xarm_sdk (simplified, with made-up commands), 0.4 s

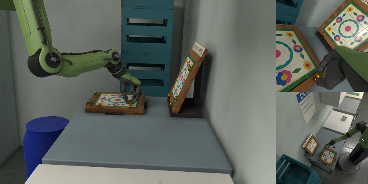R 468 -299 904, 0 -2 -100, 93 -36 1, 14, tips 14 30 124, 24 60 125, 6 58 126, -10 43 56. Base. Camera -405 -1113 1283, 72 64 -27, 67 -74 3
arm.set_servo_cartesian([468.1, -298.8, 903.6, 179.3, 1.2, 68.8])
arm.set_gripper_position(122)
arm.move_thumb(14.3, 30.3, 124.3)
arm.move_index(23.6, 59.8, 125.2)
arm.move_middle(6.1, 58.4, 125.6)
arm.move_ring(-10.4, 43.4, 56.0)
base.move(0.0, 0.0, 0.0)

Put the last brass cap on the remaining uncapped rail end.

arm.set_servo_cartesian([467.7, -301.0, 894.3, 180.1, 0.0, 66.5])
arm.set_gripper_position(1)
arm.move_thumb(14.1, 38.4, 122.3)
arm.move_index(23.4, 57.1, 124.3)
arm.move_middle(5.6, 54.1, 124.0)
arm.move_ring(-10.4, 43.5, 56.0)
